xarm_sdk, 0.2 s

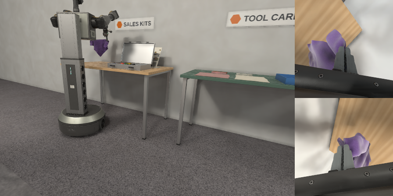R 673 -128 1147, 46 0 -89, -87 -16 -46, 2. L 674 127 1147, 47 0 -89, 87 16 46, 2. Base. Camera -1816 -971 1007, 96 8 -28, 9 -100 4
right.set_servo_cartesian([672.7, -128.3, 1146.8, -152.7, -4.2, -81.5])
right.set_gripper_position(17)
left.set_servo_cartesian([674.2, 127.2, 1146.5, 152.6, 4.5, 98.2])
left.set_gripper_position(17)
base.move(0.0, 0.0, 0.0)

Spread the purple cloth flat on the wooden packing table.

right.set_servo_cartesian([673.0, -135.2, 1147.7, -152.8, -4.3, -81.6])
right.set_gripper_position(0)
left.set_servo_cartesian([673.8, 134.1, 1147.0, 152.6, 4.4, 98.3])
left.set_gripper_position(42)
base.move(0.1, 0.0, 0.0)
